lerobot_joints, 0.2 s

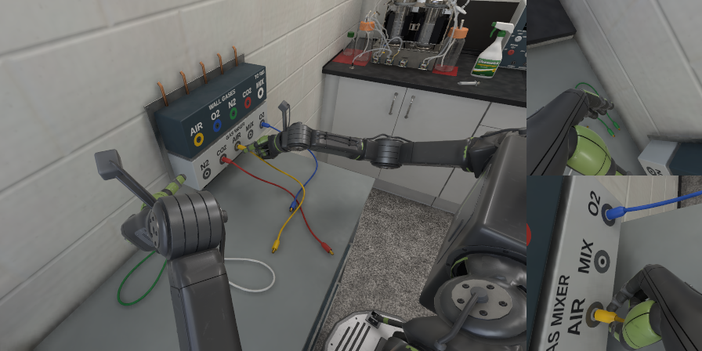R joints 59 11 -51 77 11 -72 160, 708 -43 155, 78 55 -29, 32 -75 -58, 0, tips 4 36 122, 16 56 125, 7 45 63, -10 43 56, -22 42 51. L joints 59 70 -24 110 -111 82 -49, 531 359 343, 69 -62 -37, -37 -74 56, 96, tips 15 12 123, 21 -106 124, 4 -106 125, -13 -107 122, -28 -104 102. Torso joints 417. Base. Camera 158 481 694, 51 -55 -66, -76 -65 -4
{"right_j1.pos": 59.1, "right_j2.pos": 11.2, "right_j3.pos": -51.4, "right_j4.pos": 77.0, "right_j5.pos": 10.7, "right_j6.pos": -71.8, "right_j7.pos": 159.5, "right_grip.pos": 0, "right_thumb_x.pos": 4.2, "right_thumb_y.pos": 35.6, "right_thumb_z.pos": 122.5, "right_index_x.pos": 16.3, "right_index_y.pos": 56.0, "right_index_z.pos": 125.0, "right_middle_x.pos": 6.6, "right_middle_y.pos": 45.2, "right_middle_z.pos": 62.8, "right_ring_x.pos": -9.8, "right_ring_y.pos": 42.8, "right_ring_z.pos": 55.9, "right_little_x.pos": -21.7, "right_little_y.pos": 42.0, "right_little_z.pos": 51.1, "left_j1.pos": 58.9, "left_j2.pos": 70.1, "left_j3.pos": -23.6, "left_j4.pos": 110.1, "left_j5.pos": -111.2, "left_j6.pos": 82.0, "left_j7.pos": -49.1, "left_grip.pos": 100, "left_thumb_x.pos": 15.0, "left_thumb_y.pos": 12.0, "left_thumb_z.pos": 123.1, "left_index_x.pos": 21.1, "left_index_y.pos": -105.7, "left_index_z.pos": 124.2, "left_middle_x.pos": 4.0, "left_middle_y.pos": -106.2, "left_middle_z.pos": 125.3, "left_ring_x.pos": -12.6, "left_ring_y.pos": -106.9, "left_ring_z.pos": 121.5, "left_little_x.pos": -28.1, "left_little_y.pos": -104.4, "left_little_z.pos": 102.2, "t1.pos": 417.3, "forward.pos": 0.0, "left.pos": 0.0, "turn_left.pos": 0.0}

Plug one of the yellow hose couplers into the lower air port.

{"right_j1.pos": 60.2, "right_j2.pos": 9.8, "right_j3.pos": -51.4, "right_j4.pos": 74.7, "right_j5.pos": 10.5, "right_j6.pos": -70.1, "right_j7.pos": 159.2, "right_grip.pos": 0, "right_thumb_x.pos": 20.0, "right_thumb_y.pos": 74.6, "right_thumb_z.pos": 102.1, "right_index_x.pos": 24.2, "right_index_y.pos": 18.3, "right_index_z.pos": 101.1, "right_middle_x.pos": 6.6, "right_middle_y.pos": 45.1, "right_middle_z.pos": 62.6, "right_ring_x.pos": -9.9, "right_ring_y.pos": 43.0, "right_ring_z.pos": 55.7, "right_little_x.pos": -21.4, "right_little_y.pos": 42.0, "right_little_z.pos": 51.2, "left_j1.pos": 58.8, "left_j2.pos": 70.1, "left_j3.pos": -23.7, "left_j4.pos": 109.9, "left_j5.pos": -111.2, "left_j6.pos": 81.9, "left_j7.pos": -49.2, "left_grip.pos": 100, "left_thumb_x.pos": 15.0, "left_thumb_y.pos": 11.9, "left_thumb_z.pos": 123.1, "left_index_x.pos": 21.1, "left_index_y.pos": -105.6, "left_index_z.pos": 124.3, "left_middle_x.pos": 3.9, "left_middle_y.pos": -106.2, "left_middle_z.pos": 125.3, "left_ring_x.pos": -12.6, "left_ring_y.pos": -106.9, "left_ring_z.pos": 121.5, "left_little_x.pos": -28.2, "left_little_y.pos": -104.4, "left_little_z.pos": 102.2, "t1.pos": 417.4, "forward.pos": 0.0, "left.pos": 0.0, "turn_left.pos": 0.0}
